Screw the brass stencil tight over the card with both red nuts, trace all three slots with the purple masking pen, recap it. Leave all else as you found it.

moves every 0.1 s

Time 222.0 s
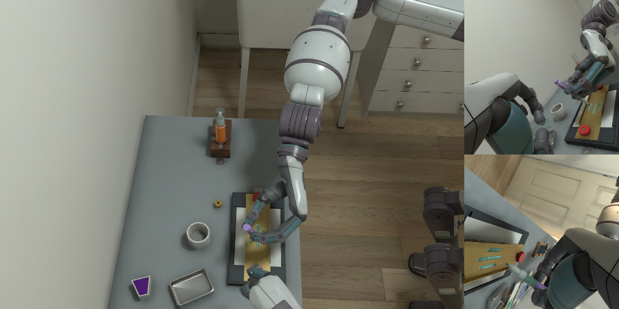C554 R514737366422535448561521423009t521540653i530570653m507568654e581693517 L514733328472588538554547430000t528458633i531430635m509444578e649696256

R499498499 L495494498
R495495498498501500500 L489486496500498499500
R484494492495504499500 L480475493499497498500
R472494486492506497500 L471466490498496498500
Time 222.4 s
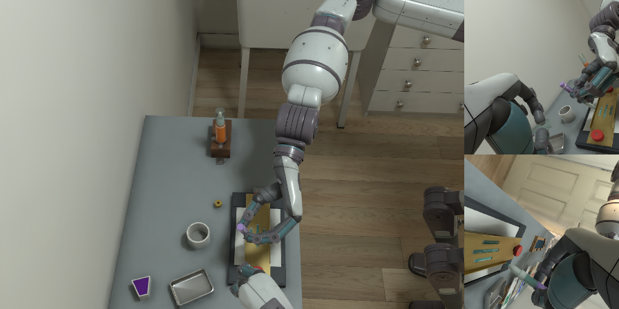C554 R509734364421533449558516420009t521540653i530570653m507568654e580694515 L508725326472589536557545431000t528458633i531430635m509444578e645699257

R460495479488509495500e491510473 L465460487499495498500
R453498476485511495500e491502467 L464459487499495497500
R459498478485512495500 L468462489498495497500
R468498483486511495500 L473467492498495498500
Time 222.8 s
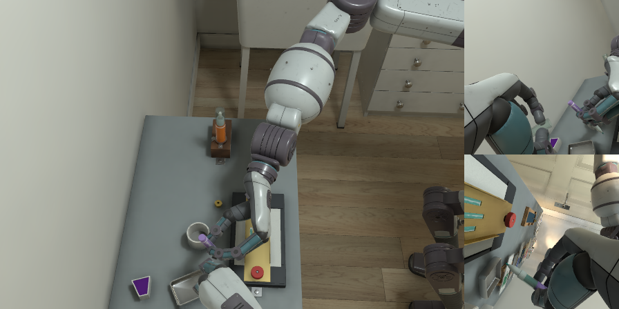C554 R492733354416531456545495411009t521540653i530570653m507568654e576692502 L493709321474591532563541435000t528458633i531430635m509444578e627710263

R471494488487510496500 L477469493498494499500e467504515
R469497489484513495500e498486466 L472465494498493497500e461498520
R465496490480516494500e496505470 L464460495497491496500
R468497493478518493500e495523479 L459459498496488494500
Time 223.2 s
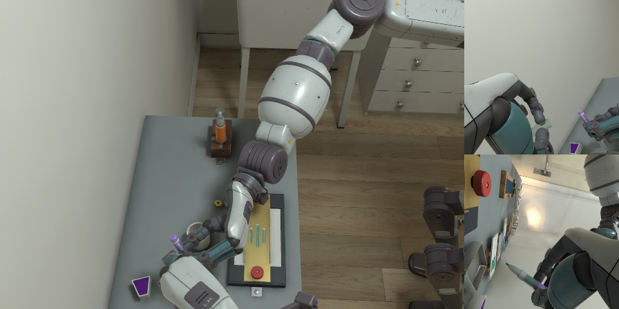C554 R478731350410528465526468409009t521540653i530570653m507568654e575686488 L480693317476593527573536441000t528458633i531430635m509444578e608710272

R474498497477519492500e495537487 L460461502495485493500
R482495502477519493500e496546493 L469469511494483492500
R489494505478518493500e498555497 L479481519493481491500
R496494509478518493500e502563502 L492499527493480491500
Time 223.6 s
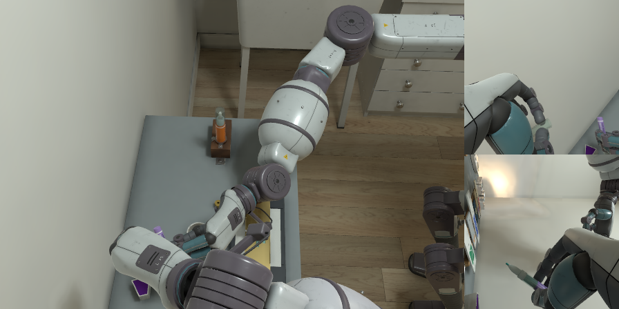C554 R471729351407530480497438422009t521540653i530570653m507568654e574704484 L468682323484598515589521460000t528458633i531430635m509444578e591701286

R500495513477518493500e505564501 L504517533494481492500
R506496518477519493500e506552500 L515532536494484493500
R512494522478519493500e505532500 L522539536495487494500
R520494526478518493500e504523503 L527542534497489494500
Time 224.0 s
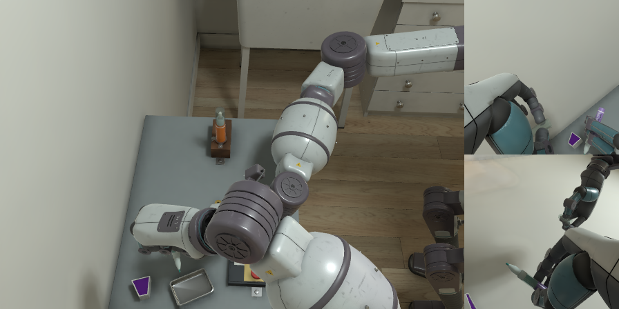C554 R474727360407537494471418450009t521540653i530570653m507568654e575725485 L476696337492600504598509481000t528458633i531430635m509444578e592703285

R526493530478518494500e505525505 L529542531498491495500
R532495533479517493500e505522509 L529543530498493496500
R536494537481516494500e505517512 L530543529499495496500
R539494537483515495500e506517513 L529542527499495496500
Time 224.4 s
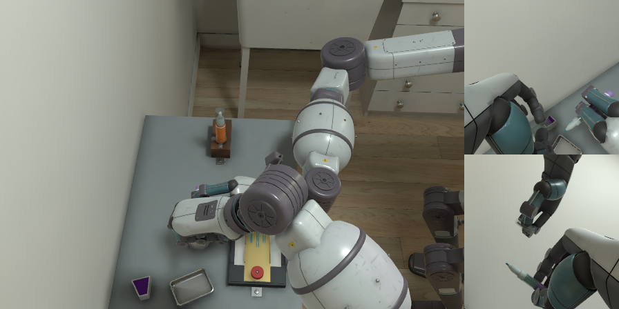C554 R488725375411545502455412485009t521540653i530570653m507568654e578733489 L489715350497600501600503491000t528458633i531430635m509444578e597708280

R540496535485513495500t505526491i499486495e507520513 L527539524499495496500
R532497528490510496500e506516509 L521530519499497497500
R521499519494507497500e504511505 L513520512500498498500
R510499509497504499500 L506509505
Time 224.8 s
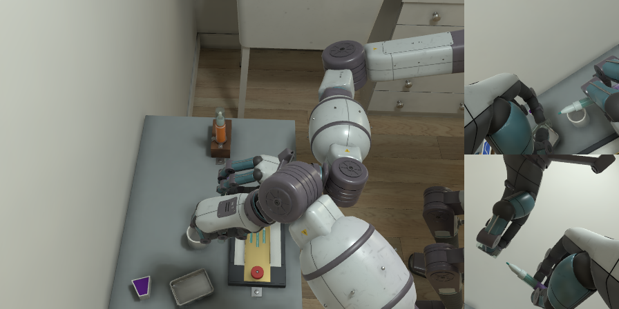C554 R500724385414550506450414503009t522540653i530571654m507568654e580740494 L497726357500600500600500496000t528458633i531430635m509444578e600711278

L502503501
R501499500
hold
hold
hold
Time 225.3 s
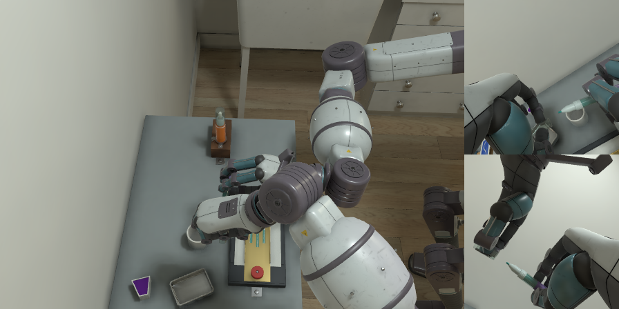C554 R501724385414550506450413504009t522540653i530571654m507568654e580741494 L497726357500600500600500496000t528458633i531430635m509444578e600711278

R499499499501498500500
R499499498502496500500
R499498497502495500500
R499498496502494501500i499485494m500490495
